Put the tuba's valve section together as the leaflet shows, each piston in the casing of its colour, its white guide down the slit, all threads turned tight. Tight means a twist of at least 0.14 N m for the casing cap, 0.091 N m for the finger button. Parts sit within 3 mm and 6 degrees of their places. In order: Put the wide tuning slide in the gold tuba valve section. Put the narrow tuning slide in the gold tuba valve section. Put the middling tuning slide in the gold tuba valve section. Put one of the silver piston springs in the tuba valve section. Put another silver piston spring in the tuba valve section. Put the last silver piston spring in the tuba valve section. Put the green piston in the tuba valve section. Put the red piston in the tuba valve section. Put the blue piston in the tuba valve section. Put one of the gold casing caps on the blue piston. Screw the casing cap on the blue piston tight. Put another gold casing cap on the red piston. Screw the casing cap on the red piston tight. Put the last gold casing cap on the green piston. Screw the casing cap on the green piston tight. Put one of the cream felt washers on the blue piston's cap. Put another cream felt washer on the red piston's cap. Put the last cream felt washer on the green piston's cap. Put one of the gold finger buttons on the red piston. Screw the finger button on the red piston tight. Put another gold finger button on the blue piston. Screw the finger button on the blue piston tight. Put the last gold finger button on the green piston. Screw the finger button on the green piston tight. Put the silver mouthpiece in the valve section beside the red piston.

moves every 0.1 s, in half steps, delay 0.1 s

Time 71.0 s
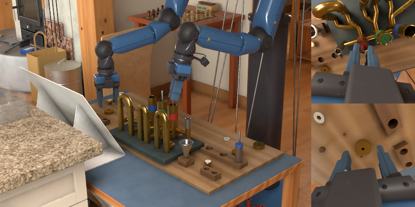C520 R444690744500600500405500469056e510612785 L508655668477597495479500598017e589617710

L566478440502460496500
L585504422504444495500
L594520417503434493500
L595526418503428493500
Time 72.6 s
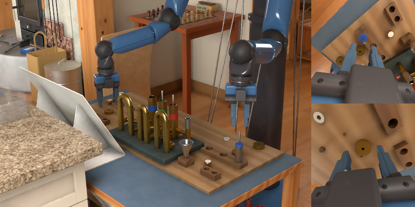C520 R444690744500600500405500469056e510612785 L558664625498599488401500516029e599617700

L498542494
L499542498
L501534502
L501522502
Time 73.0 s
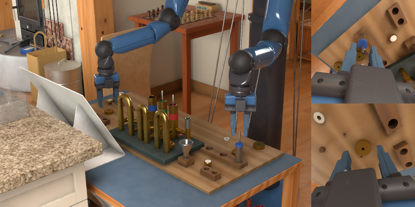C520 R444690744500600500405500469056e510612785 L557673624498599488401500516029e599617700

L500510500
L500502500
L500500500
L500500500500500500472
hold
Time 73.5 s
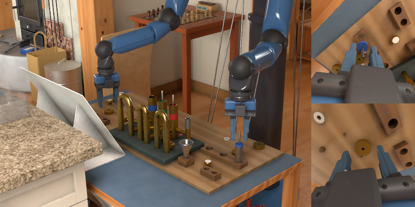C520 R444690744500600500405500469056e510612785 L557676624498599488401500516029e599617700

hold
hold
hold
hold
hold
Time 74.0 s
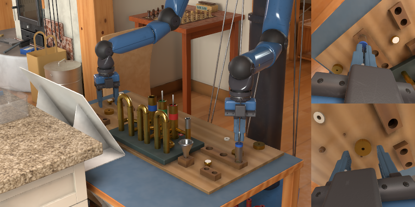C520 R444690744500600500405500469056e510612785 L557676624498599488401500516006e599617700

hold
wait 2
L500474500498500501500
L495448503495502503500
L476428518485512510500
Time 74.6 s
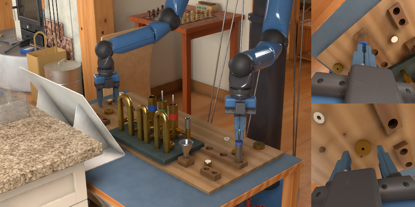C520 R444690744500600500405500469056e510612785 L557672624498599487401500516006e599617700

L455414537476522514500
L439412552477530513500
L430416561482534512500
L426422566485538510500
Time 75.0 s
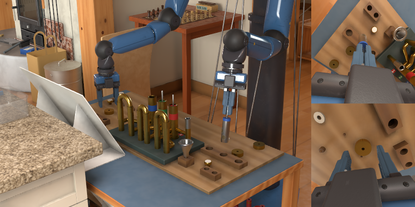C520 R444690744500600500405500469056e510612785 L546654633485595473406495534006e602620708

L425426568487540506500
L422430571491542504500
L420432575494544502500
L419438577494546499500
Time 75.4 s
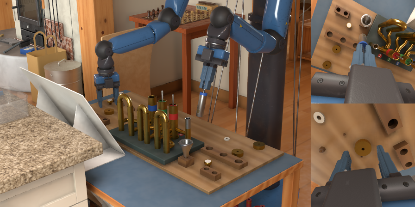C520 R444690744500600500405500469056e510612785 L530638648472592471421495561006e600620712

L419442580498546497500
L418450583501544494500
L416458587502544492500
L415474589503542486500
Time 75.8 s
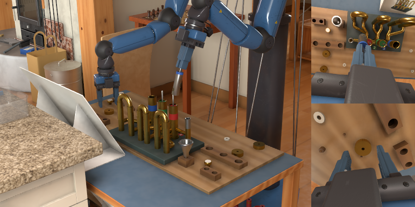C520 R444690744500600500405500469056e510612785 L512626666468592480446499584006e590617710

L417490588506540484500
L424518584508536480500
L434544575507530478500
L456552553507522478500
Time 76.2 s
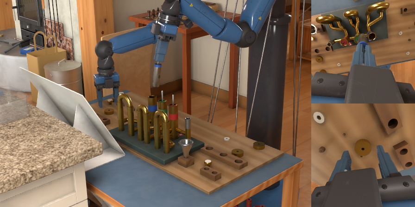C520 R444690744500600500405500469056e510612785 L494627684477597493472501596006e574612710

L478544529507514481500
L493526512504508488500
hold
hold
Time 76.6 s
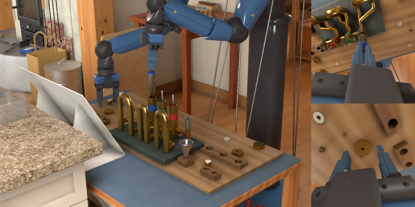C520 R444690744500600500405500469056e510612785 L489635690489599498481500598006e567608711

hold
L500506500
L500516500
L500518500
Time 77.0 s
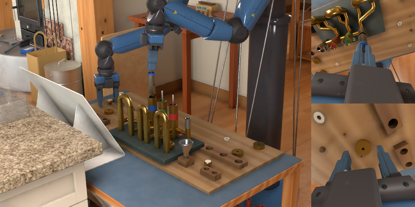C520 R444690744500600500405500469056e510612785 L489636690488599498481500598006e567608711

L500518500
L500524500
L500532500
L500540500
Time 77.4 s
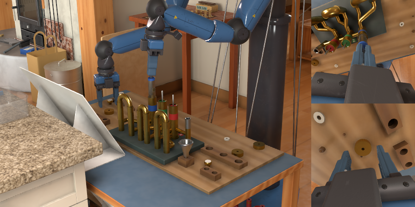C520 R444690744500600500405500469056e510612785 L489641690489599498481500598006e568609711

L500544500
L500546500
L500546500
L500542500
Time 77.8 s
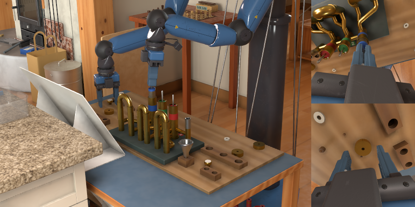C520 R444690744500600500405500469056e510612785 L489652690489599498481500598006e571610712

L500538500498500501500
L500528500
L500518500
L500508500
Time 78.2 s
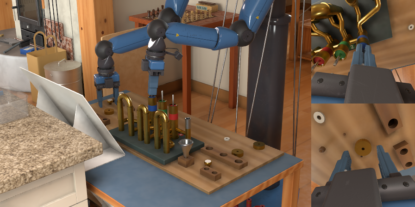C520 R444690744500600500405500469056e510612785 L489659690488599497481500598006e573611713

hold
hold
R500498500500528500500 L500502500500500500511
R500494500500558500500
R500494500500582500500
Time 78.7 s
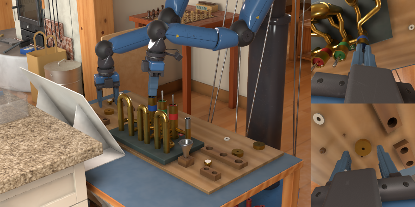C520 R444690744500600500403500478056e510612785 L489660690488599497481500598006e573611713

R500494500500602500500
R500494500500610500500
R500494500500612500500 L500496500
R501494502500610500500 L500474500
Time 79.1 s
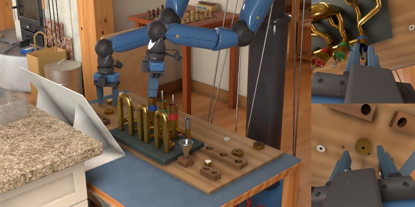C520 R444688744500600500412500548056e511613786 L489660690488599497481500598017e573611713

R501494502500610500500 L505450497
R501498502500612500500 L523438485500496500500
R501504502500612500500 L547442469502490499540
R501506502500612500500 L576468448502484496500
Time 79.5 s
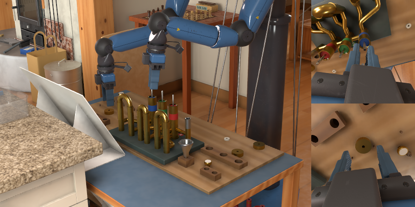C520 R444687744500600500479500598056e511613786 L491651688488599497480500598017e573611712

R500504500500612500500 L597494433501480494500
R502504499500610500500 L606518428501476494500
R502506499500604500500 L606534428501474494500
R500506500500584500500 L602548430501472494500
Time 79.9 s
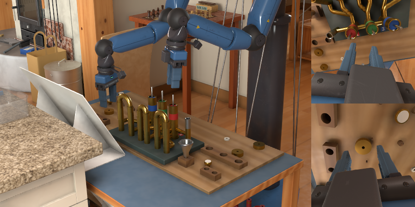C520 R444689744500600500560500580056e511613786 L511648675491600497466500594038e584616710

R500504500500560500500 L597554433501472494500
R500502500500532500500 L595562437501472494500
L592568437501472494500
L589574439504472495500
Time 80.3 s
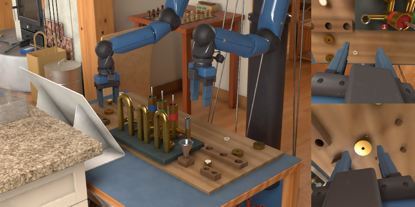C520 R445690744500600500590500544056e510613786 L533660661495600497447500585057e597619711

L585578444502474496500
L580586447501476494500
L572588453501478494500
L551572464501484497500
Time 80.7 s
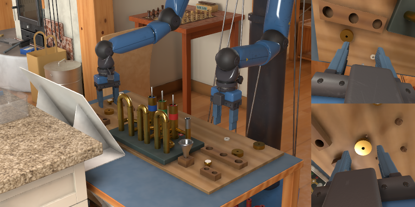C520 R444690744500600500590500544056e510613786 L552677648499600500431499573057e602620711

L532554479500490500500
L515530490
hold
hold
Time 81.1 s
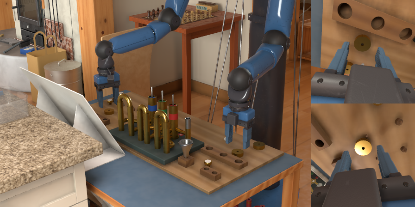C520 R444690744500600500590500544056e510613786 L560690643499600501425499566057e603620709

hold
R500520500
R500540500
R501538502
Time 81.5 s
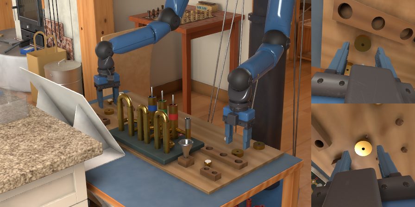C520 R444692744500600500590500544056e510612785 L560690643500600500425500566057e603620709

R498526501
R501514502
R501504502
hold
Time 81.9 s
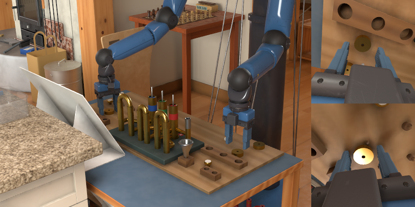C520 R444698744500600500590500544056e508611784 L559690643500600500425500566057e603620709

R500500500500500500460
R500500500500500500460
R500498500500500500460
R500498500500500500460
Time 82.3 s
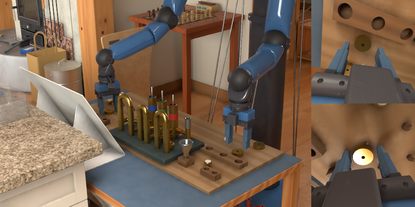C520 R444698744500600500590500544049e508611784 L560690643500600500425500566057e603620709

R500500500500500500490
R500500500500500500490
R500500500500500500490
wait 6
R506476494500482500500
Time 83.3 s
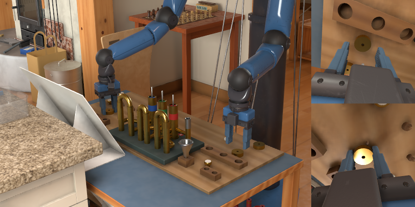C520 R444698744500600500590500544038e508611784 L560690643500600500425500566057e603620709

R510452486500460500500
R519440478500432500500
R526436471500410500500
R528442467500400500500
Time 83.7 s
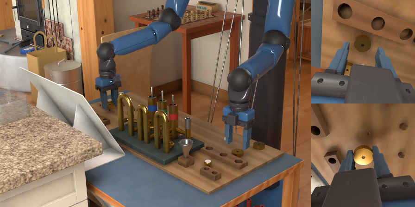C520 R447690741500600500573500569038e512613785 L559690643500600500425500566057e603620709

R527448465500396500500
R527454468502394499500
R527456468502394499500
R527458465499396498500
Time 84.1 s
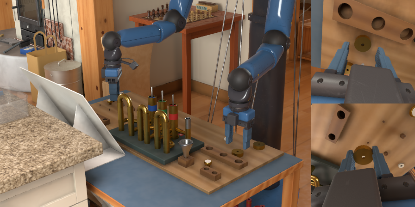C520 R453678734499600500502500600038e516614784 L560690643500600500425500566057e603620709

R528462467499396498500
R527464468500396500500
R527466468500396500500
R528466467500396500500
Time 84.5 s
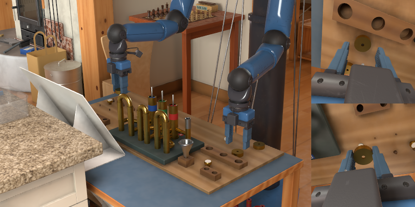C520 R459669727500600500430500571038e517614782 L560690643500600500425500566057e603620709

R528468467502396499500
R527468465502394499500
R527468465500394500500
R527470465500396500500
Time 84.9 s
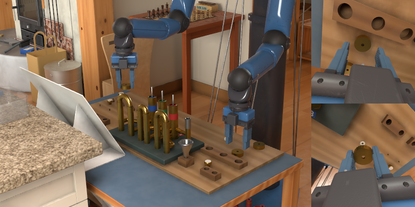C520 R465662719500600500400500498038e518613778 L560690643500600500425500566057e603620709

R529472464500396500500
R531472463499396498500
R531470463499396498500
R534472461500396500500
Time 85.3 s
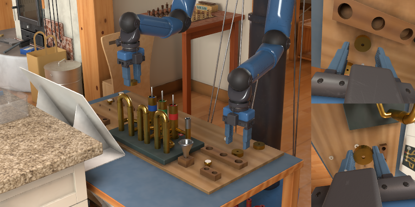C520 R472655711500600500432500427038e519612774 L560690643500600500425500566057e603620709

R535474458500396500500
R536474457500396500500
R539476453499396498500
R544484447499398498500
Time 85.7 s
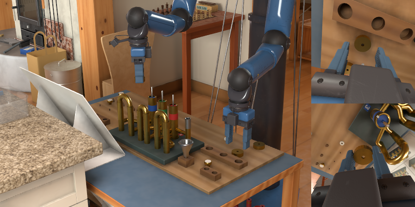C520 R479649702500600500506500400038e520610768 L560690643500600500425500566057e603620709

R544492447500402500500
R534508461500422500500
R521520474499446498500
R509516489497474499500
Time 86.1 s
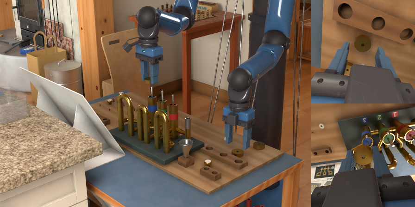C520 R488648691500600501570501428038e522607762 L560690643500600500425500566057e603620709

R502504499498492501500
hold
hold
hold
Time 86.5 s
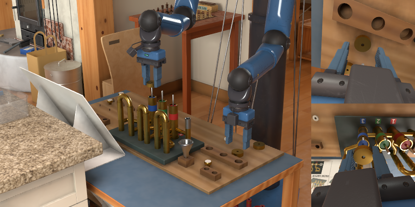C520 R490650690500600500578500437038e523607761 L559690643500600500425500566057e603620709

R500504500 L502500499
R499508498
R497510499
R497510499
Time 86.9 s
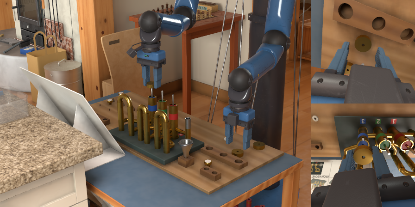C520 R489651690500600500578500437038e523607761 L560690643500600500425500566057e603620709

R500510500
R501510502
R501510502
R500510500
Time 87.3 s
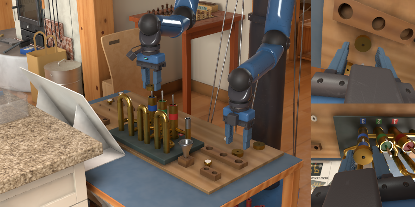C520 R489654690500600500578500437038e523607762 L560690643500600500425500566057e603620709

R500510500
R500510500
R500510500
R500510500
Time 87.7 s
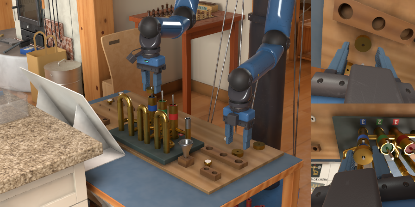C520 R489656690500600500578500437038e523607762 L560690643500600500425500566057e603620709

R500510500
R501510502
R501510502
R501512502
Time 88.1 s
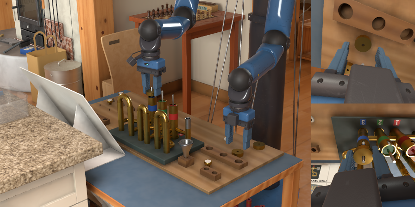C520 R489659690500600500578500437038e523607762 L560690643500600500425500566057e603620709

R500510500
R500510500
R500510500
R500512500
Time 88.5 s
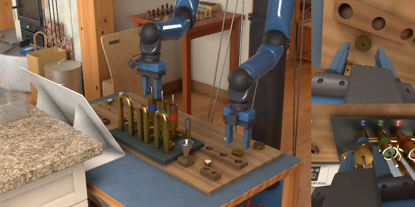C520 R489661690500600500578500437038e523607762 L560690643500600500425500566057e603620709

R500508500
R500500500
hold
hold
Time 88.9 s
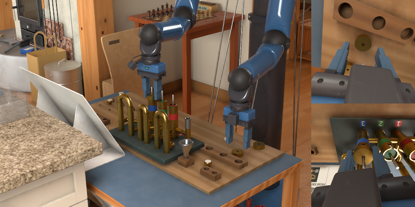C520 R489662690500600500578500437038e523607762 L560690643500600500425500566057e603620709

hold
hold
hold
R500500500500546500500
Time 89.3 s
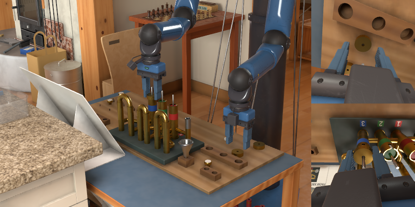C520 R489662690500600500578500437038e523607762 L560690643500600500425500566057e603620709

R500500500500592500500
R500500500500606500500
R500500500500608500500
R500500500500608500500
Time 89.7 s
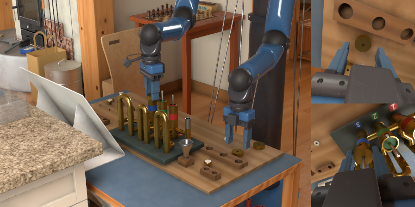C520 R489662690500600500533500406038e523607762 L560690643500600500425500566057e603620709

R500500500500608500500
R500500500500608500500
R500500500500608500500
R500500500500608500500
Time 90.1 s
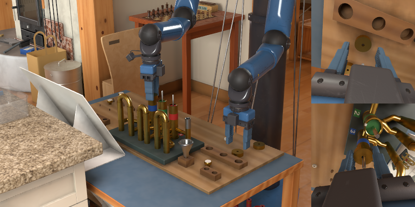C520 R489662690500600500453500412038e523607762 L560690643500600500425500566057e603620709

R500500500500606500500
R498500501500608500500
R498500501500608500500
R498500501500608500500
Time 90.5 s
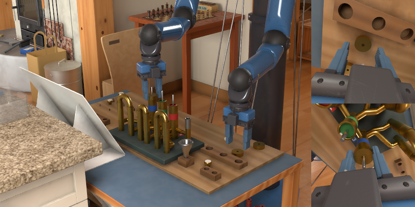C520 R489662690500600500403500475038e523607762 L560690643500600500425500566057e603620709

R500500500500608500500
R500500500500608500500
R500500500500608500500
R500500500500608500500
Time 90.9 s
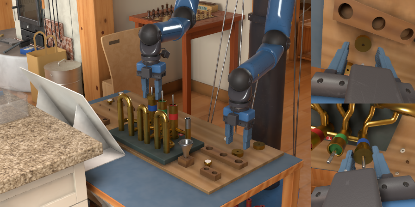C520 R489662690500600500416500555038e523607762 L560690643500600500425500566057e603620709

R500500500500608500500
R500500500500608500500
R500500500500608500500
R500500500500608500500
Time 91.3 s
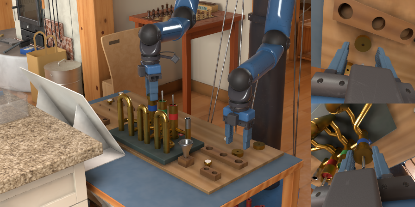C520 R489662690500600500483500599038e523607762 L560690643500600500425500566057e603620709

R500500500500608500500
R500500500500608500500
R500500500500606500500
R500500500500606500500
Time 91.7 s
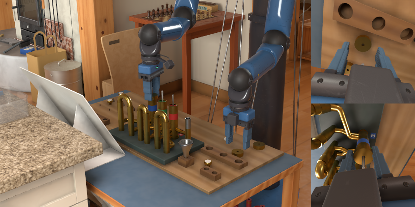C520 R489662690500600500562500579038e523607762 L560690643500600500425500566057e603620709

R500500500500608500500
R500500500500608500500
R500500500500602500510
R500500500500562500508
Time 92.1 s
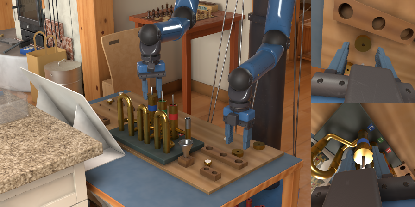C520 R489662690500600500600500508038e523607762 L560690643500600500425500566057e603620709

R500500500500520500500
hold
R500500500500492500500
R500500500500454500500
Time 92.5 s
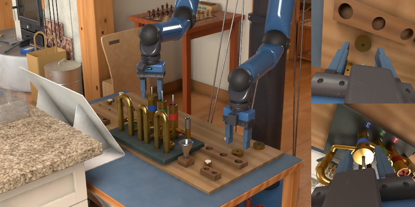C520 R489662690500600500598500480046e523607762 L560690643500600500425500566057e603620709

R500498500500414500500
R500498500500398500500
R500500500500394500500
R500500500500394500500
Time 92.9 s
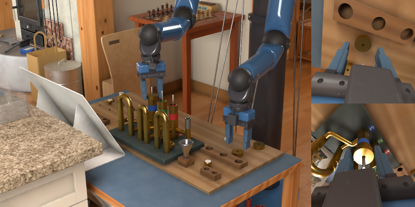C520 R489662690500600500594500534046e523607762 L560690643500600500425500566057e603620709

R500500500500394500500
R500500500500394500500
R501500502500394500500
R501498502500394500500
